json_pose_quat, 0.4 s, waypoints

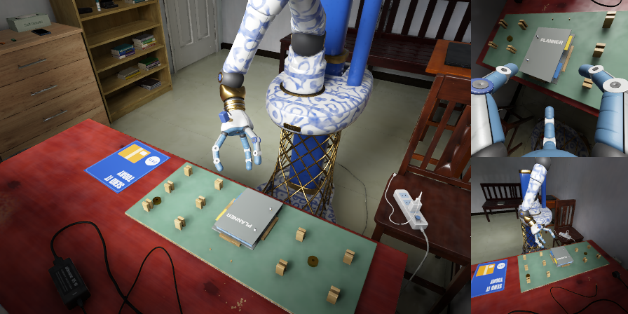R 481 -4 854, 56 47 -68, -9 -79 -61, 104, tips 0 -63 147, 52 30 146, -50 29 146. Base. Camera 1037 323 1377, -67 -42 -61, -52 86 -2
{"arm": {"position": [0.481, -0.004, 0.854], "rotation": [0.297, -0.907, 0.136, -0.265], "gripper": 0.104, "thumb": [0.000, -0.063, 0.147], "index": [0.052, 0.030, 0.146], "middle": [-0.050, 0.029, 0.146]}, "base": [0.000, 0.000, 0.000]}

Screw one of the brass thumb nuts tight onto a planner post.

{"arm": {"position": [0.494, -0.018, 0.854], "rotation": [0.187, -0.935, -0.096, -0.285], "gripper": 0.072, "thumb": [0.000, -0.051, 0.147], "index": [0.035, 0.020, 0.143], "middle": [-0.032, 0.018, 0.139]}}
